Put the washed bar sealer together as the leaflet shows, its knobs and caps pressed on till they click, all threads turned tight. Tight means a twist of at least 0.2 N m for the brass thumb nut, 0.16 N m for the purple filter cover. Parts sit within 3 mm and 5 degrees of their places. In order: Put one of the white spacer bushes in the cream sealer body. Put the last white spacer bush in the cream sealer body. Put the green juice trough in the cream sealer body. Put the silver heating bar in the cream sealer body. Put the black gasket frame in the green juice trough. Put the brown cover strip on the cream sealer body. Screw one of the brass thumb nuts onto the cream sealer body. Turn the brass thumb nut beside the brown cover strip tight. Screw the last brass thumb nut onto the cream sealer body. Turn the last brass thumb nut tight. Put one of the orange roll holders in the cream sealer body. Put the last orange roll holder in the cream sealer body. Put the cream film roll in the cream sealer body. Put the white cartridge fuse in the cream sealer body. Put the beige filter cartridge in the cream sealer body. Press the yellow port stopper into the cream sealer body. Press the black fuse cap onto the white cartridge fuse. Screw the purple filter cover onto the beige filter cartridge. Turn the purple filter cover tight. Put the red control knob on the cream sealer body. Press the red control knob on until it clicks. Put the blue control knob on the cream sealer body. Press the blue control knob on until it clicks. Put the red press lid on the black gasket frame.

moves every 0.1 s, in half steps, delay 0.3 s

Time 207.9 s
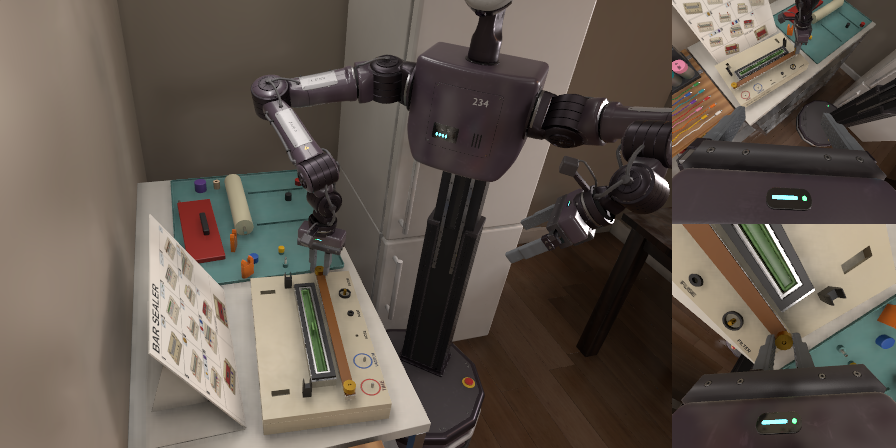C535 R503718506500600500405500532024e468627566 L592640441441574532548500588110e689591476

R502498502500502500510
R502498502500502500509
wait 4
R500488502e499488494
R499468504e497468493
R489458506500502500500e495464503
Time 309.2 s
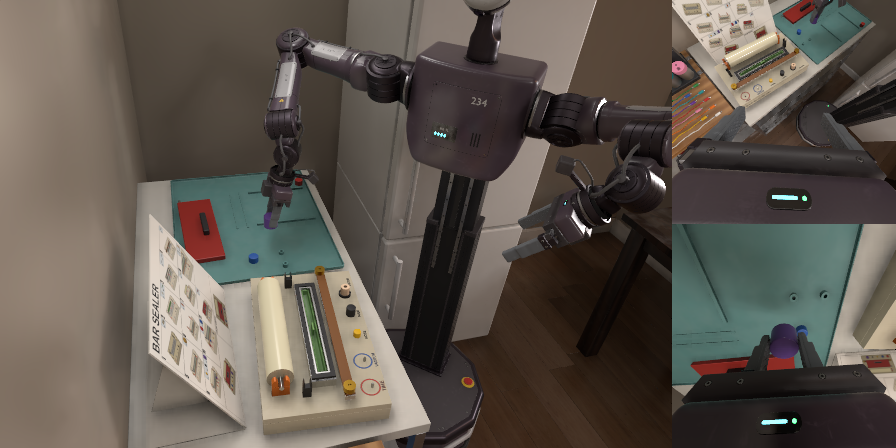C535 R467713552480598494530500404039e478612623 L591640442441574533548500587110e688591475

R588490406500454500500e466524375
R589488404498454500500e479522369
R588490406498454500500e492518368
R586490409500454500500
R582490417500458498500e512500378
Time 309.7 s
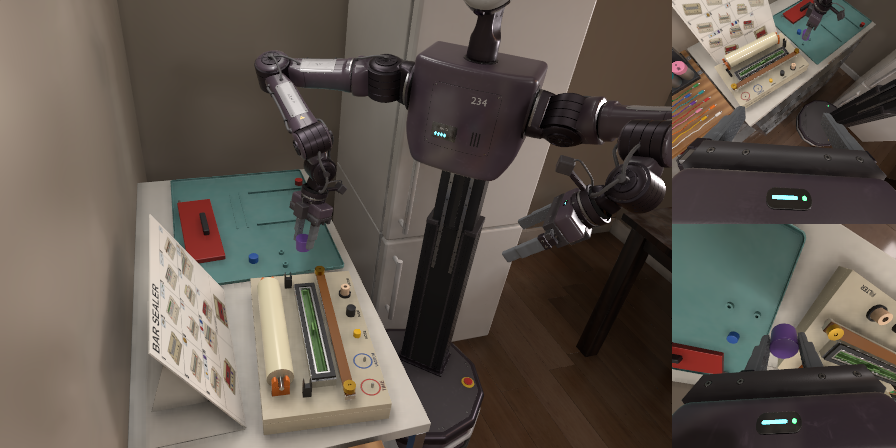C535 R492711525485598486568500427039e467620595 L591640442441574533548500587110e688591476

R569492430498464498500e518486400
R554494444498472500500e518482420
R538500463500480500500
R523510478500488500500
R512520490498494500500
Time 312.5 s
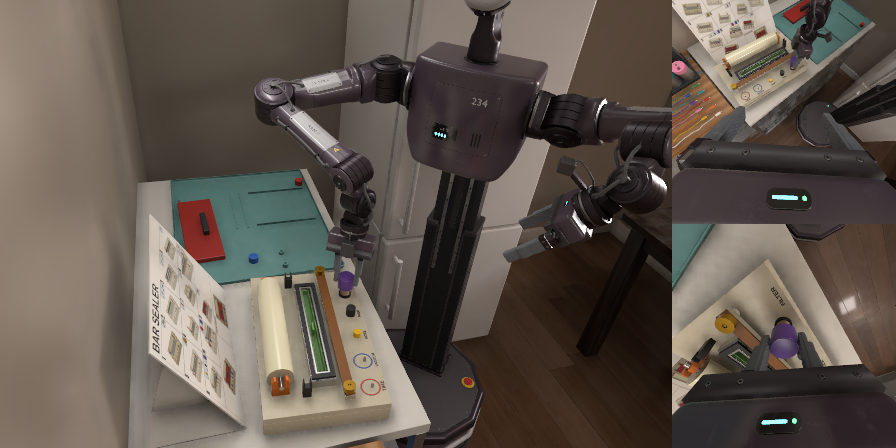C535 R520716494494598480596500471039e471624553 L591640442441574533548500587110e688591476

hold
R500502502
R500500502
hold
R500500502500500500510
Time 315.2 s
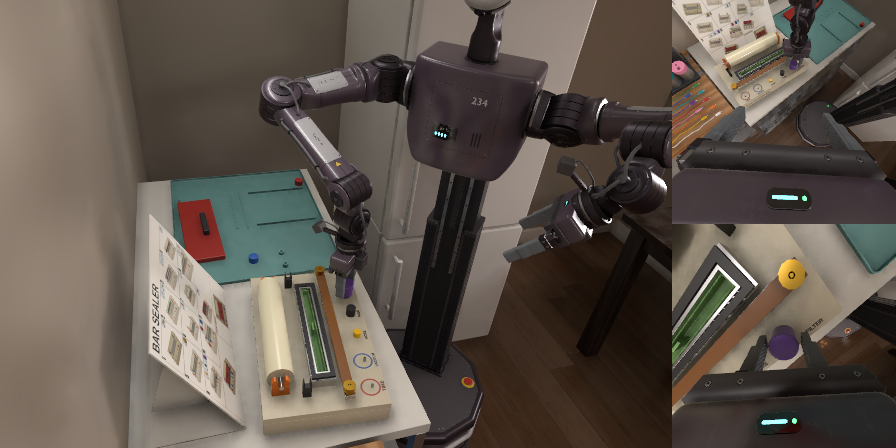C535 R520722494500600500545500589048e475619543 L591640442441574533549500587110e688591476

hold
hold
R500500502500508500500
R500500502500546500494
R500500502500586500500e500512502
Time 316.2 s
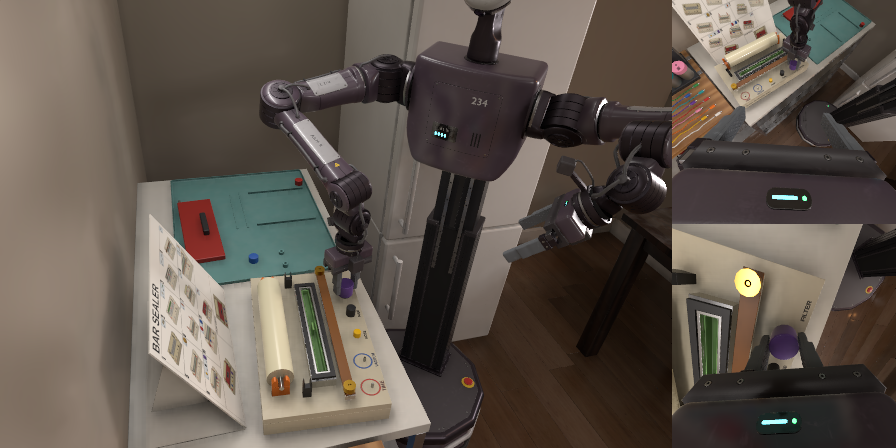C535 R520722494500600500590500544039e475622544 L591640442441574533549500587110e688591476

R500498502500606500500e502508498
R500498502500606500500e501492494
R500498502500606500500
R500498502500604500500e503498495
R500498502500604500500e504494493
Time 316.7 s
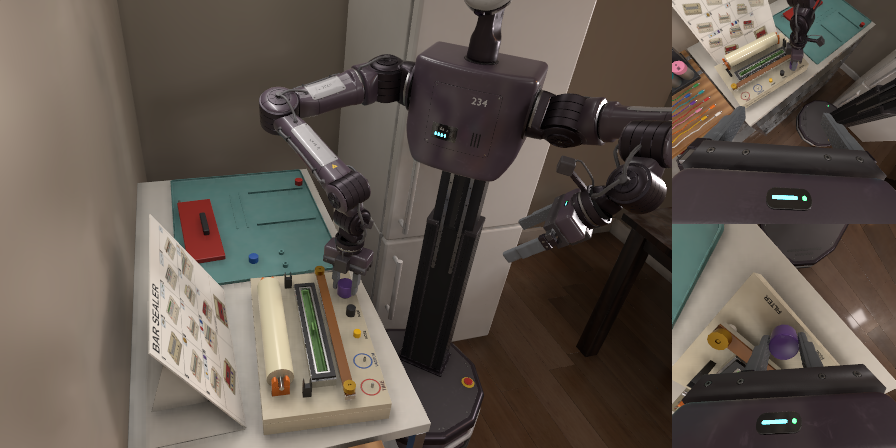C535 R520722494500600500590500456039e474627546 L591640442441574533548500587110e688591476

R500498502500606500500
R500498502500606500500e503502496
R500498502500606500500e501494496
R500498502500606500500
R500498502500606500500e503504496
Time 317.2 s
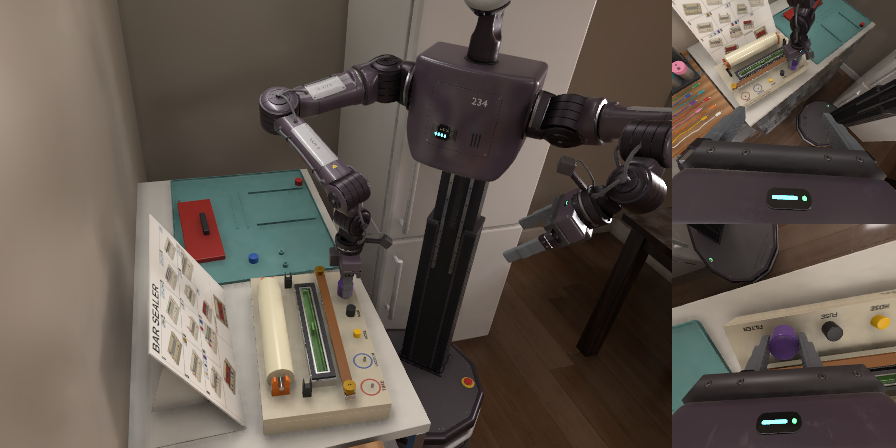C535 R520722494500600500501500400039e474626546 L591640442441574533549500587110e688591476

R500498502500606500500e501492494
R500498502500606500500
R500498502500606500500e500498498
R500498502500606500500
R500498502500606500500e502510500
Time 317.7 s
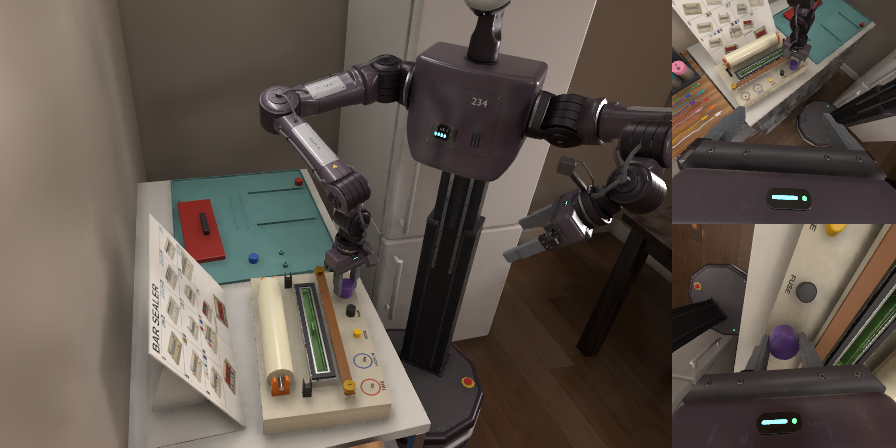C535 R520722494500600500416500446039e474626545 L591640442441574533548500587110e688591476

R500498502500606500500
R500498502500598500500
R500498502500562500500e500506502
hold
hold
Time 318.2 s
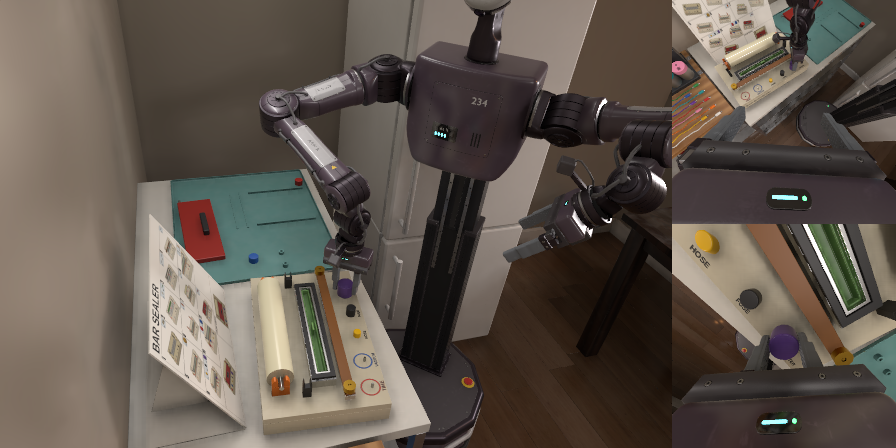C535 R520722494500600500406500533039e474628546 L591640442441574533549500587110e688591476

R500498502500500500500
R500498502500500500510
R500498502500500500509
hold
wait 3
R499500504500492500500
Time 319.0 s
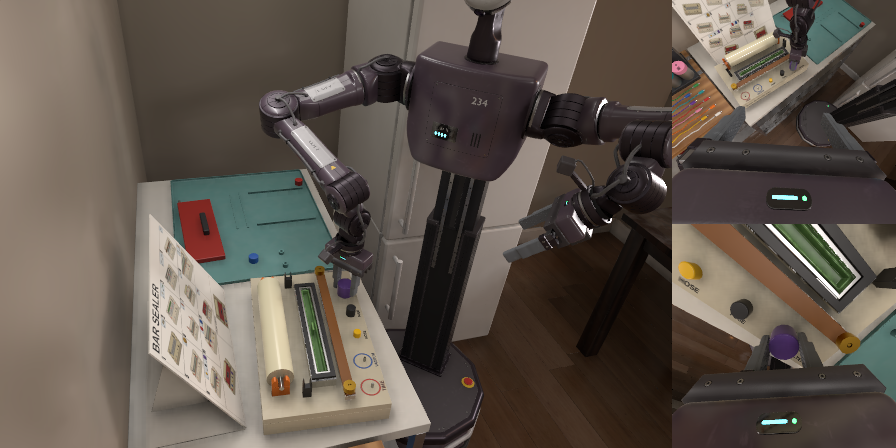C535 R520722494500600500418500558039e474629546 L591640442441574533548500587110e688591476

R499500504500454500500
R499498504500414500500
R499498504500398500500e502480488
R500500502500396500500
R500500502500394500500
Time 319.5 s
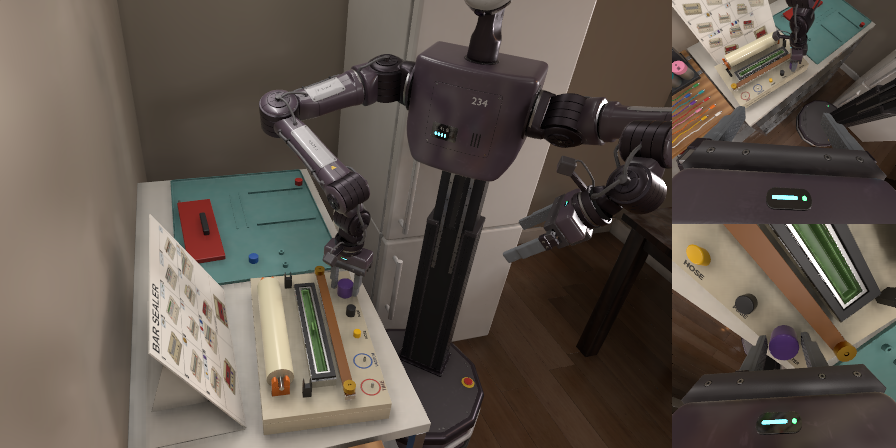C535 R520722494500600500407500536048e474629546 L591640442441574533548500587110e688591476

R500498502500394500500
R500498502500394500500e502478490
R501500504500394500500
R499498504500394500500
R499498504500394500500e504476489
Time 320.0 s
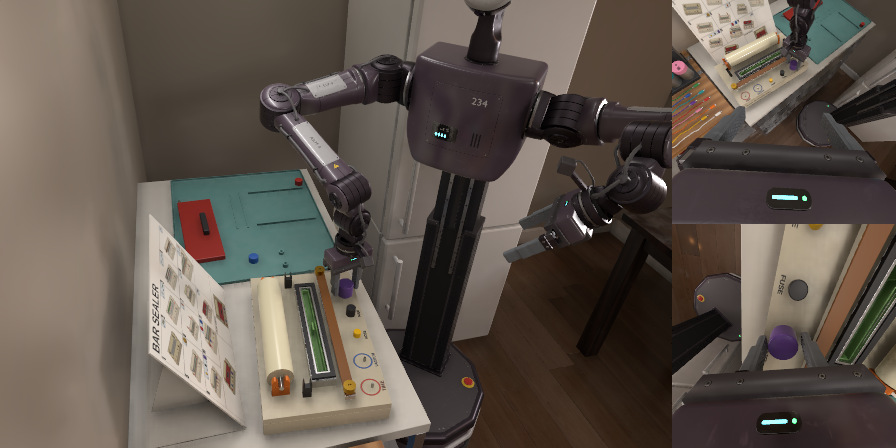C535 R520722494500600500420500441048e475624544 L591640442441574533548500587110e688591476

R500498502500392500500
R500498502500392500500
R500498502500394498500
R500500502500394498500e509476485
R499500504498394500500
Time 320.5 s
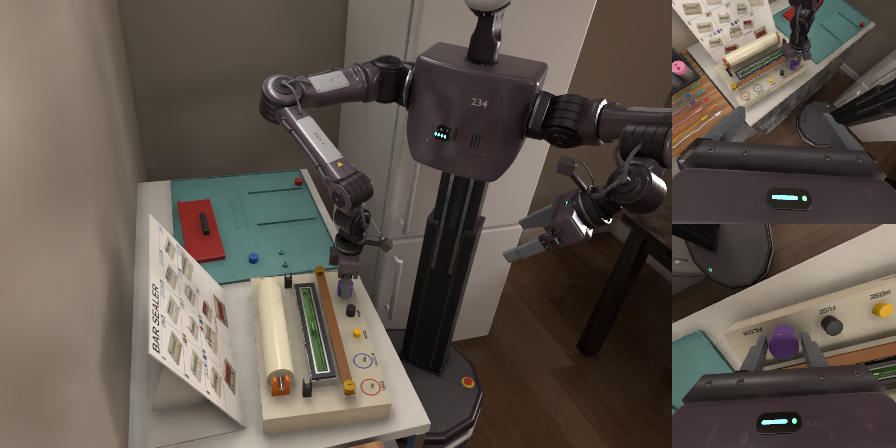C535 R520722494499600500509500400048e476618542 L591640442441574533548500587110e688591476

R499498504498394500500
R499498504500394500500
R500498502500394500500e508490489
R500500502500394500500
R500500502500394500500e500502498
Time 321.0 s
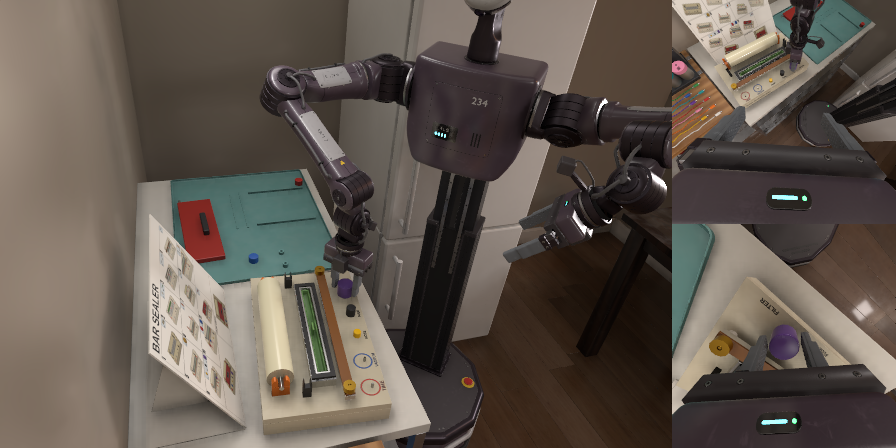C535 R520722494500600500585500447048e477612539 L591640442441574533549500587110e688591476

R500498502500394500500
R499500504500394500500e498506502
R500498502498394500500
R499500504500402500500e503500496
R500498502500440500500
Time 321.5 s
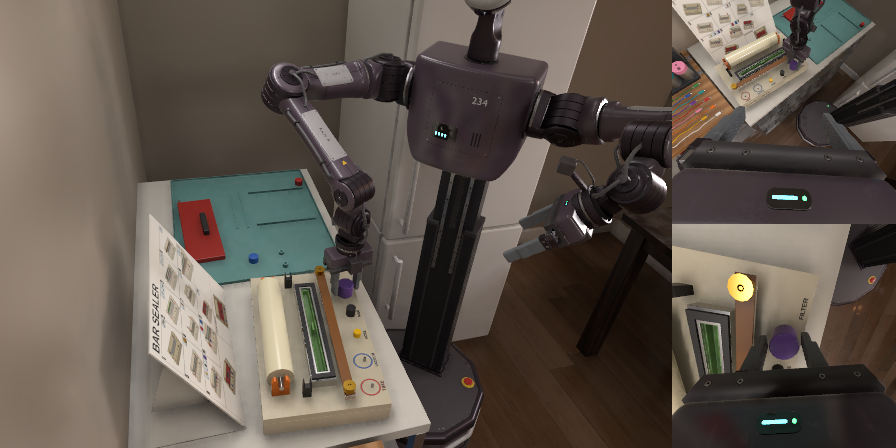C535 R520722494500600501590500544048e478609538 L591640442441574533549500587110e688591476

R500498502500480498500
hold
R499500504500500500500
R499500504500500500487
hold
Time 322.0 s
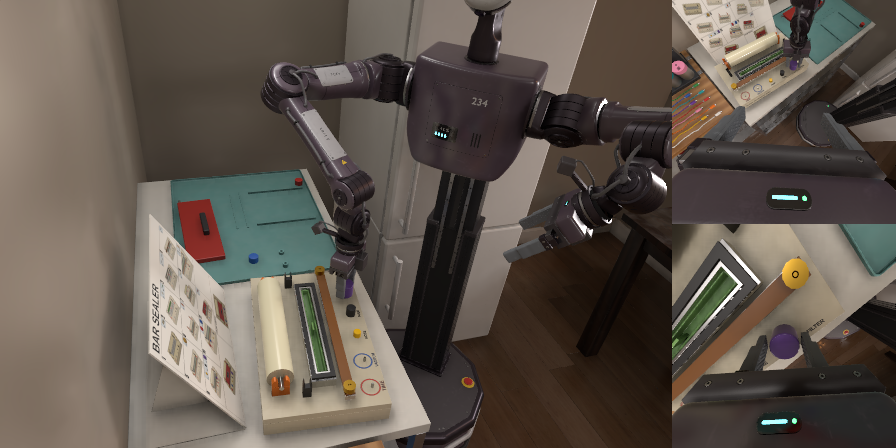C535 R520722494500600500542500591048e478609538 L591640442441574533548500587110e688591476

hold
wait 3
R500498502500508500494
R500498502500546500500
R500498502500586500500
R500498502500604502500
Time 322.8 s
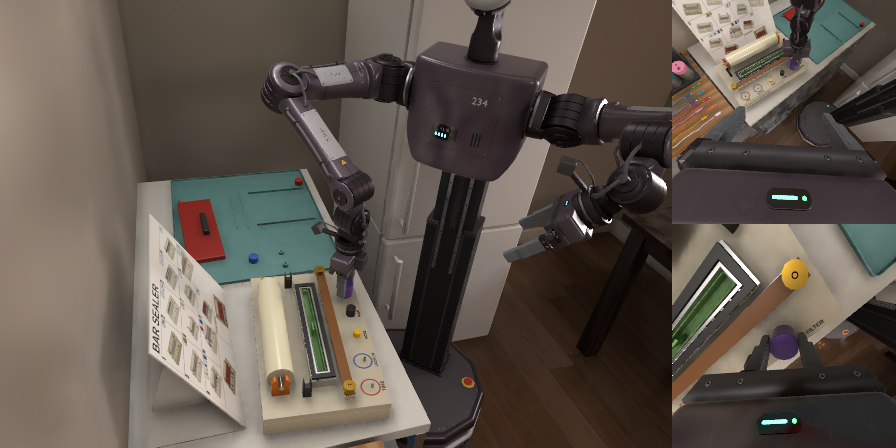C535 R520722494500600500542499591039e478609538 L591640442441574533548500587110e688591476

R500498502500606502500
R498498502500606500500
R498498502500608500500
R498498502500608502500e500516502
R498498502500606502500
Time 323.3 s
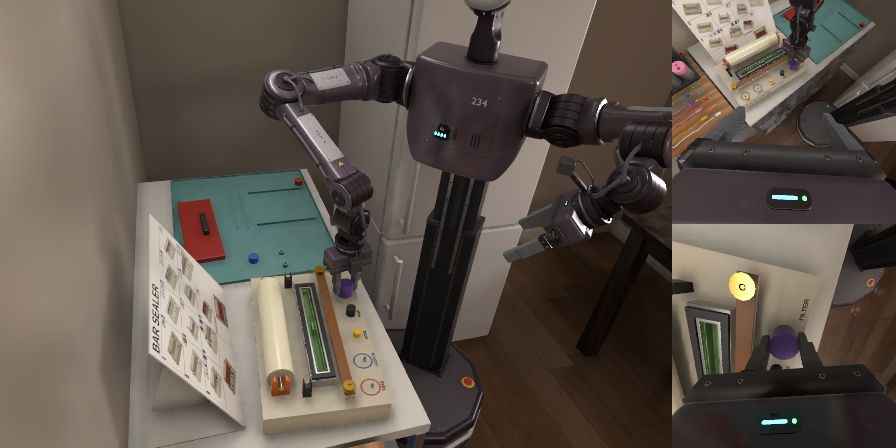C535 R520722494500600500593500537039e476615541 L591640442441574533549500587110e688591476

R498498502500606500500
R498498502500608500500
R498498502500608502500
R498498502500606500500e502518502
R498498502500608500500
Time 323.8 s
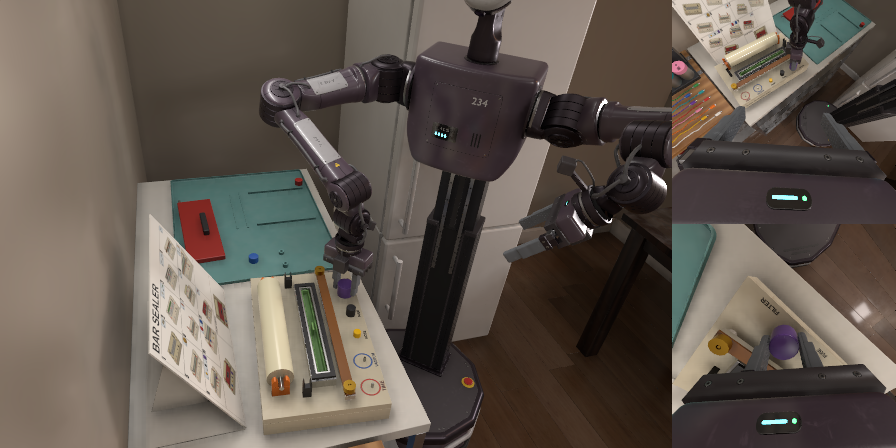C535 R520722494501600500580500440039e475621544 L591640442441574533548500587110e688591476

R497498504502608500500
R497498504500608500500e502510500
R497498504500606500500e504494493
R497498504502606500500
R497498504500608500500e503498495
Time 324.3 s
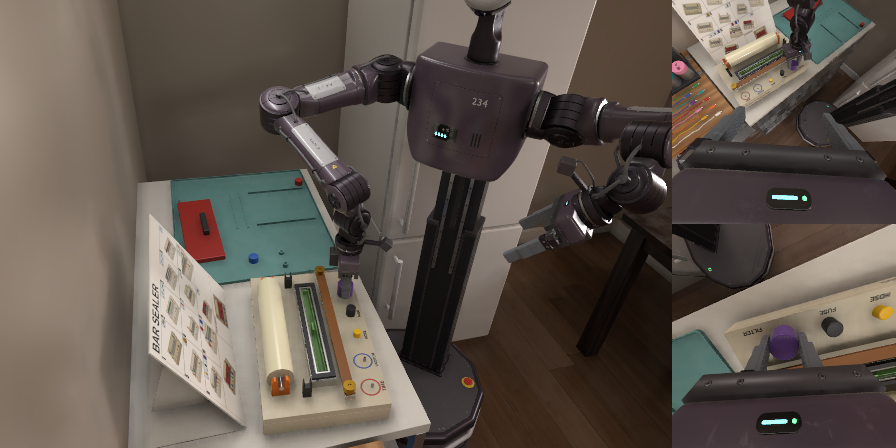C535 R520722494500600500500500400039e474627546 L591640442441574533548500587110e688591476

R497498504500608500500e501490494
R497498504500606500500
R497498504500606500500e502506498
R497498504500608500500e501496496
R497498504500608500500
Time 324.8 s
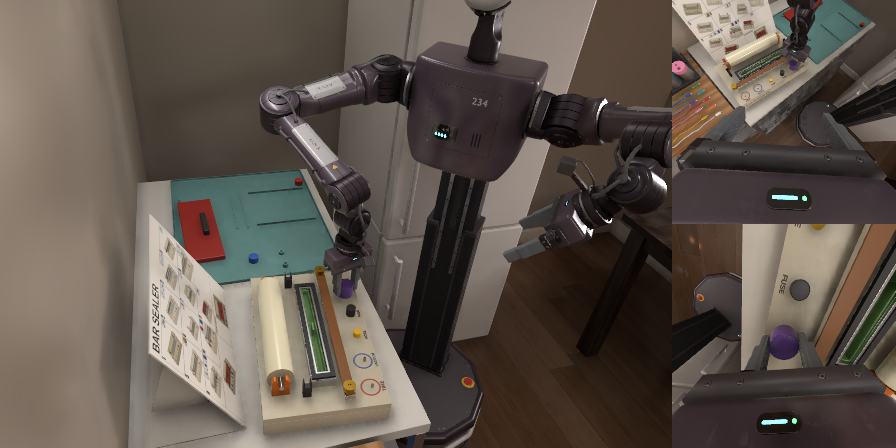C535 R520722494500600500410500457039e474626545 L591640442441574533548500587110e688591476

R499498504500600500500
R499498504500562500500
hold
hold
hold
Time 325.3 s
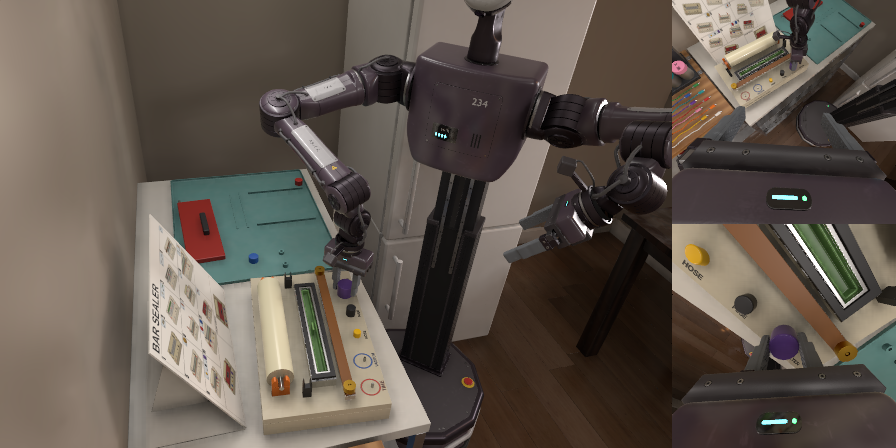C535 R520722494500600500411500545039e474629546 L591640442441574533548500587110e688591476

R499498504500500500510
R499498504500500500509
hold
hold
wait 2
R500498502500476500500e501490494
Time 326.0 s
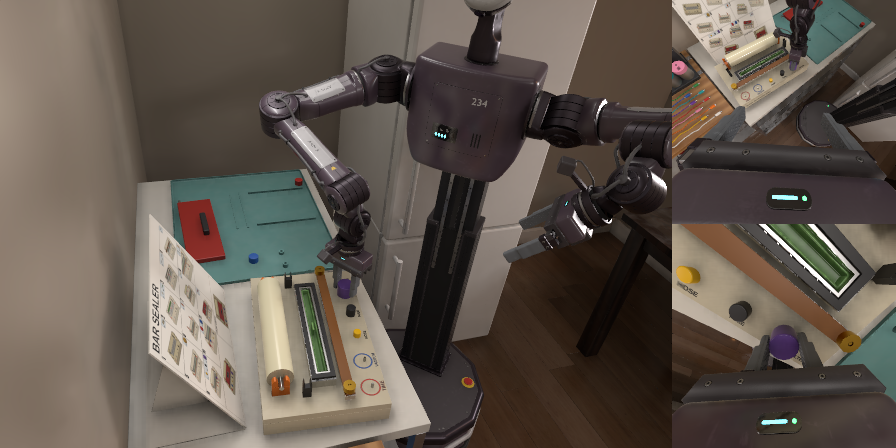C535 R520722494500600500420500561039e474629546 L591640442441574533549500587110e688591476

R500498502500432500500
R500500502500402500500
R500500502500394498500e502482490
R500498502500394498500
R500498502498394500500
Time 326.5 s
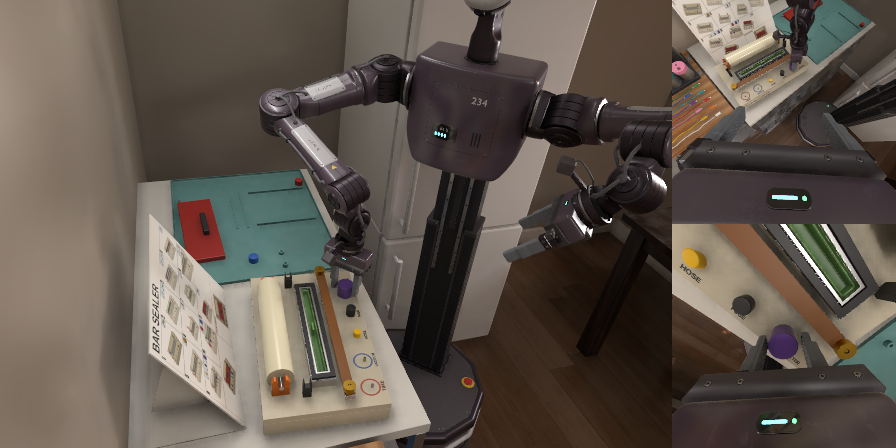C535 R520722494500600500408499540048e474627546 L591640442441574533549500587110e688591476

R501498504498394500500e504478489
R499498504500394500500
R500498502500394500500
R500500502500394500500
R500500502500394500500e504476489
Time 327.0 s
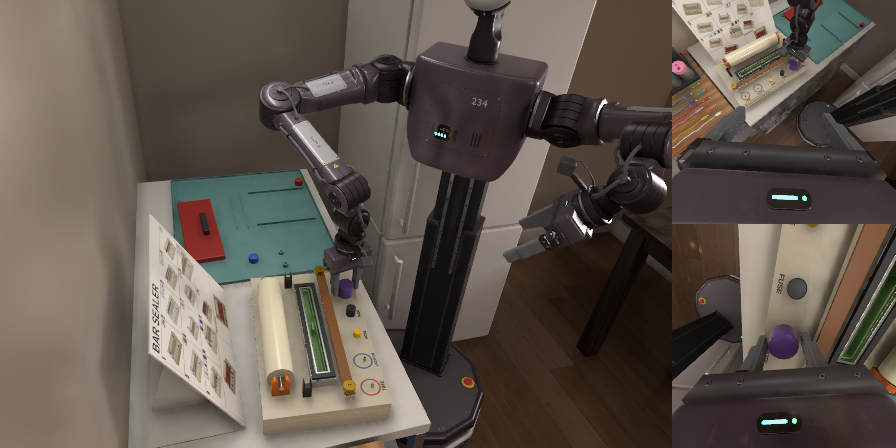C535 R520722494500600500418500443048e475622544 L591640442441574533548500587110e688591476

R500498502498394500500
R499498504500394500500
R499500504500394500500e509478485
R500498502498394500500
R500498502500394500500
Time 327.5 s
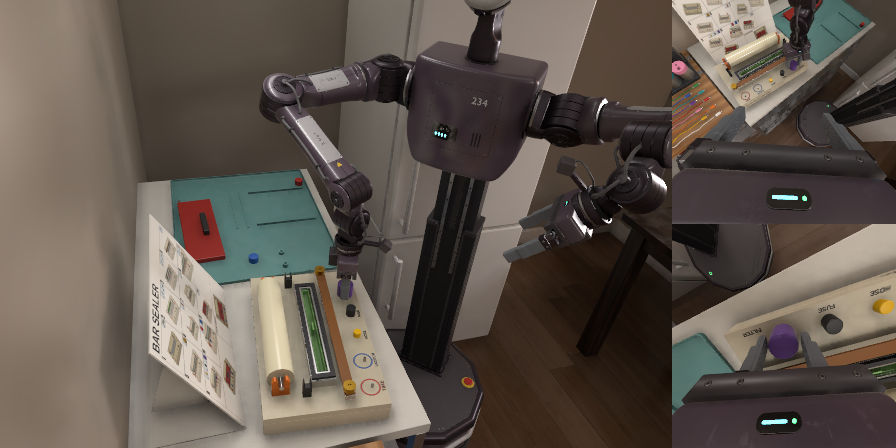C535 R520722494500600500505500400048e476616541 L591640442441574533548500587110e688591476

R500498502500394500500
R500500502500394500500e503490495
R499500504500394500500e500500498
R499498504500394500500e498504502
R499498504500394500500e500504500
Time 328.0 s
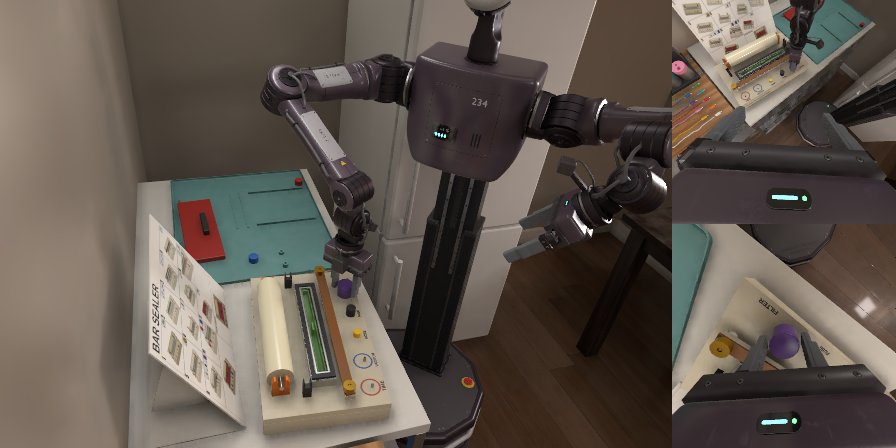C535 R520722494500600500588500452048e478610538 L591640442441574533548500587110e688591476

R499500504500394500500e500504500
R500498502500394500500
R500498502500394500500e500496498
R500500502500418498500
R500500502500462498500
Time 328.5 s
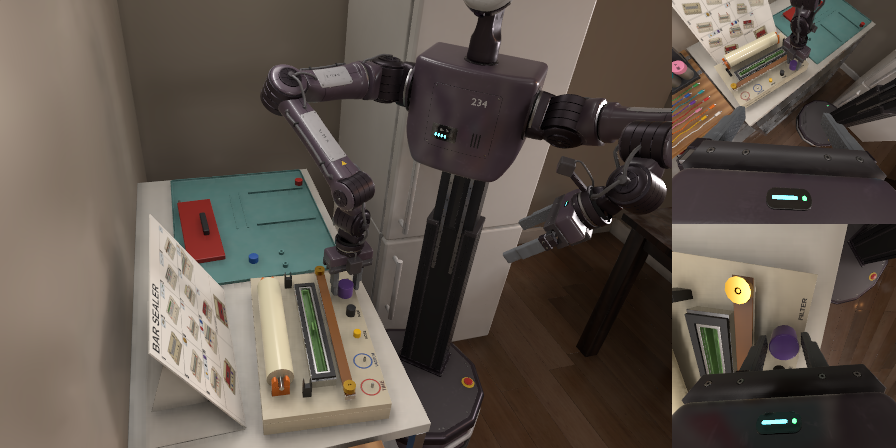C535 R520722494500600500587500550048e478611539 L591640442441574533548500587110e688591476

hold
hold
R499498504500500500487
hold
hold
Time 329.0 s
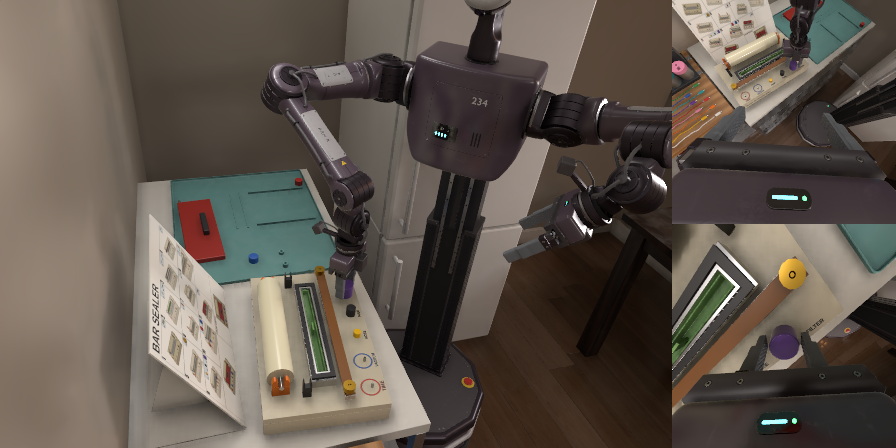C535 R520722494500600500546499589048e478610538 L591640442441574533549500587110e688591476

hold
R500500502498508500500
R500500502498546500500
R498502502500586500495
R498502502500602502500
R498502502500606502500
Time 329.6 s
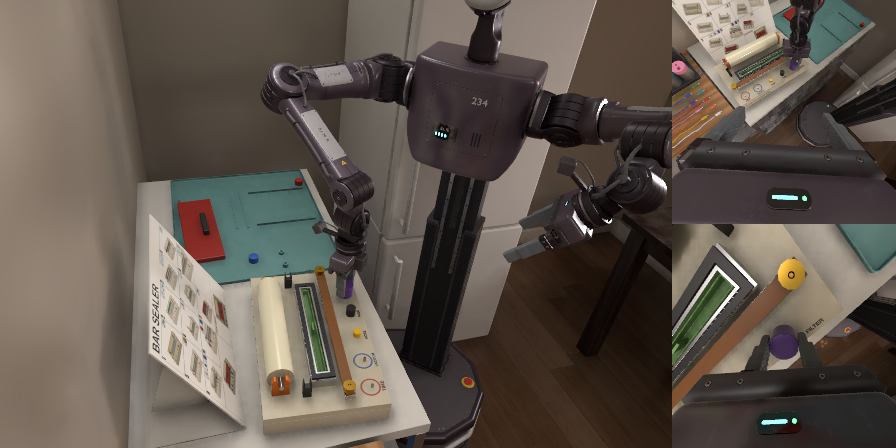C535 R520722494500600500547500588039e478610538 L591640442441574533548500587110e688591476

R498502502500606500500
R498502502500606500500
R498502502500606502500e497520505
R498502502500606502500
R498502502500606500500
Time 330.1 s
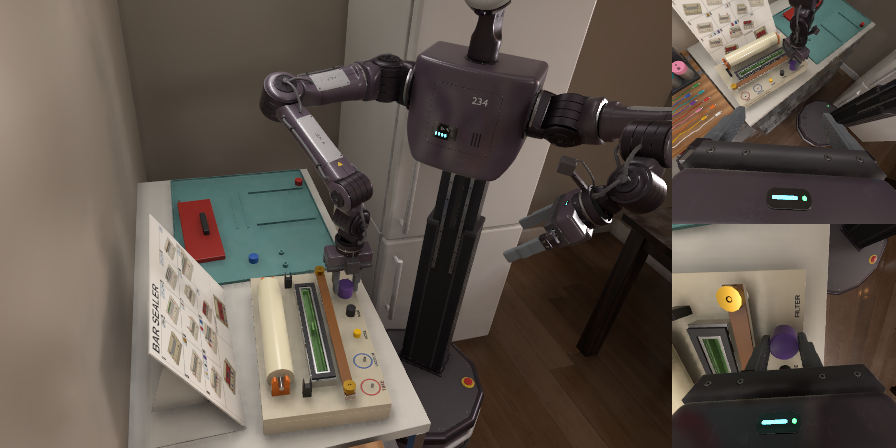C535 R520722494500600500599500515038e476617542 L591640442441574533548500587110e688591476

R498502502500608500500
R498502502500608502500e502516500
R498502502500606502500
R496502501500606500500
R496502501500606500500
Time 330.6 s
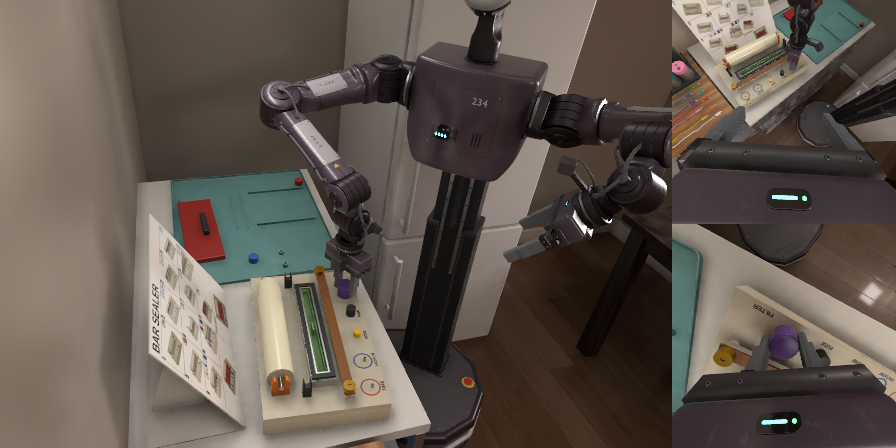C535 R520722494501600500565500424038e475623544 L591640442441574533548500587110e688591476

R497502504500606500500e502512500
R497502504500606500500e501496496
R497502504500606500500
R497502504500608500500e502506498
R497502504500608500500e503498495
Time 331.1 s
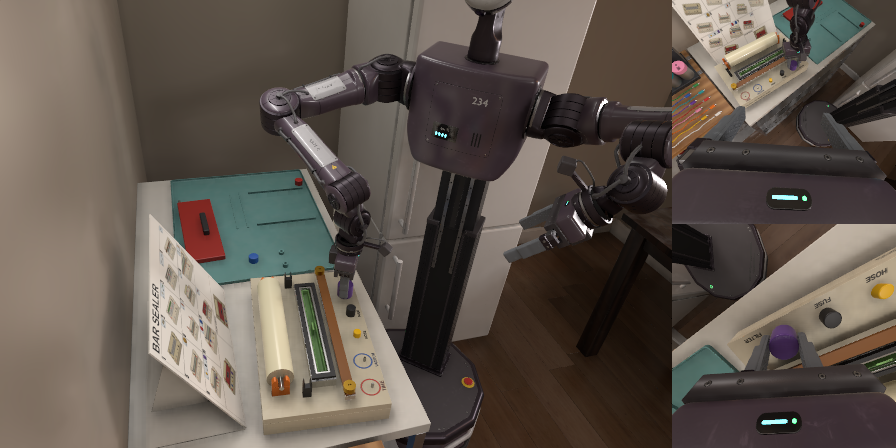C535 R520722494500600500470500405038e474627546 L591640442441574533548500587110e688591476

R497502504500606500500
R497502504500606500500e500500498
R497502504500606500500e501492494
R497502504500606500500
R497500504500598500500
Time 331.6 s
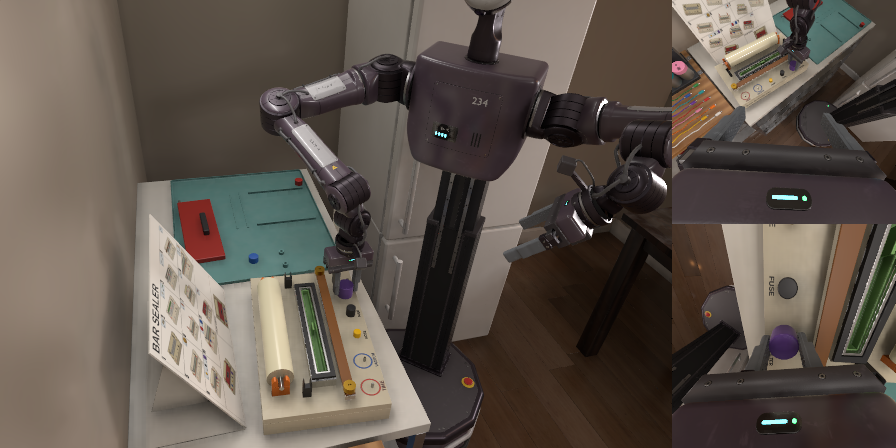C535 R520722494500600500403500476038e474628546 L591640442441574533548500587110e688591476

R497500504500562500500
hold
hold
R497500504500500500500
R497500504500500500510
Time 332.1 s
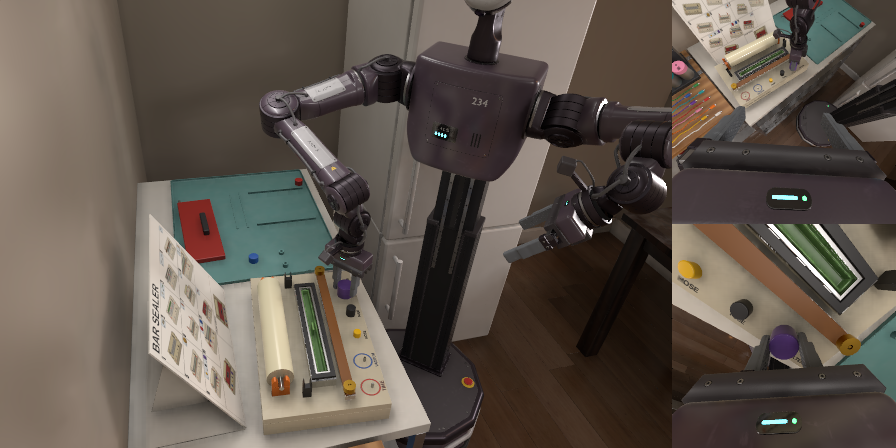C535 R520722494500600500418500557038e474629546 L591640442441574533548500587110e688591476

hold
hold
hold
R502500502500492500500
R502500502500452500500e502490492
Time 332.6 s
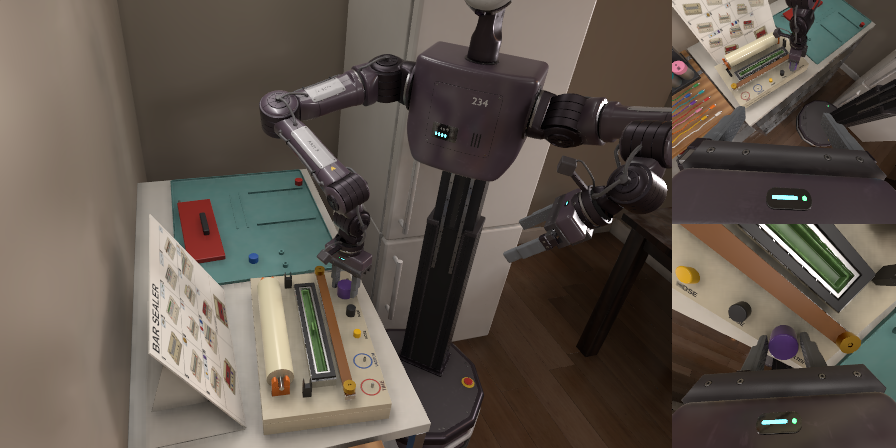C535 R519723494500600500420500560048e474629546 L591640442441574533548500587110e688591476

R502498502500410500500
R502498502500392500500e502480488
R499498504500388500500
R500498502500388498500
R500500502500388500500e505478487
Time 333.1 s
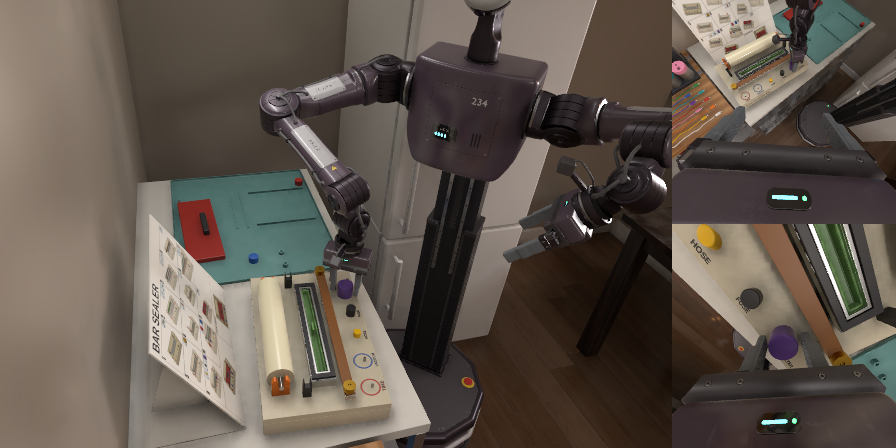C535 R520723494500600500402500518048e475627546 L591640442441574533549500587110e688591476

R500500502498388500500
R499498504500388500500
R499498504500388500500e504476489
R500498502500388500500
R500498502500388500500
